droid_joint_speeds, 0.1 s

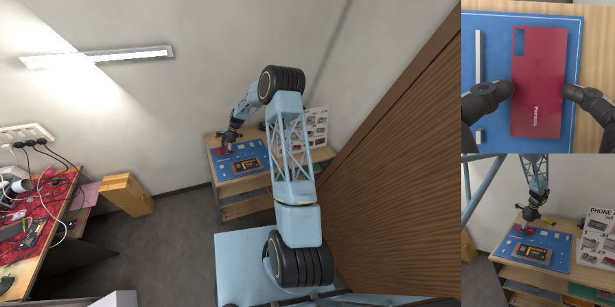R joints 5 51 12 91 15 42 -17, 776 137 33, -6 33 -94, 99 15 -1, 59, tips 0 -42 166, 30 125 157, 0 40 168, -30 125 157. Torso joints 522. Camera 18 193 851, 65 -9 -75, -13 -99 0

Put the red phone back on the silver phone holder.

[0.01, 0.01, 0.00, -0.01, 0.00, 0.00, -0.01, 0.61, 0.000, 0.000, 0.000, 0.000, 0.000, 0.000, 0.000, 0.000, 0.000, 0.000, 0.000, 0.000, 0.000]
